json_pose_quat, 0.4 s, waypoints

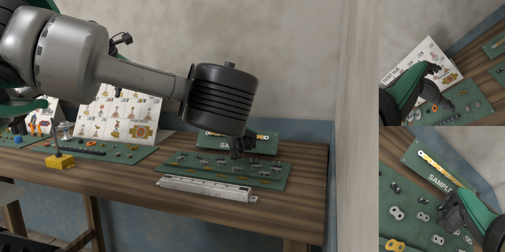R 598 -354 17, 0 0 -100, 100 -2 0, 2, tips 18 34 106, 18 58 108, 6 44 68, -10 40 61, -21 40 55. L 590 24 223, 0 0 -100, -100 0 0, 96, tips 15 12 123, 21 -106 124, 4 -106 125, -13 -107 122, -28 -104 102. Base. Camera -210 -598 370, 86 43 -28, 43 -90 -6
{"right": {"position": [0.598, -0.354, 0.017], "rotation": [0.001, 0.714, 0.700, 0.001], "gripper": 0.002, "thumb": [0.018, 0.034, 0.106], "index": [0.018, 0.058, 0.108], "middle": [0.006, 0.044, 0.068], "ring": [-0.010, 0.040, 0.061], "little": [-0.021, 0.040, 0.055]}, "left": {"position": [0.590, 0.024, 0.223], "rotation": [0.000, 0.707, -0.707, 0.000], "gripper": 0.096, "thumb": [0.015, 0.012, 0.123], "index": [0.021, -0.106, 0.124], "middle": [0.004, -0.106, 0.125], "ring": [-0.013, -0.107, 0.122], "little": [-0.028, -0.104, 0.102]}, "base": [0.000, 0.000, 0.000]}

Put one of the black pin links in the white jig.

{"right": {"position": [0.550, -0.365, 0.044], "rotation": [0.001, 0.712, 0.702, 0.001], "gripper": 0.000, "thumb": [0.019, 0.041, 0.103], "index": [0.019, 0.051, 0.104], "middle": [0.006, 0.044, 0.065], "ring": [-0.010, 0.041, 0.058], "little": [-0.021, 0.040, 0.053]}, "left": {"position": [0.589, 0.024, 0.223]}}
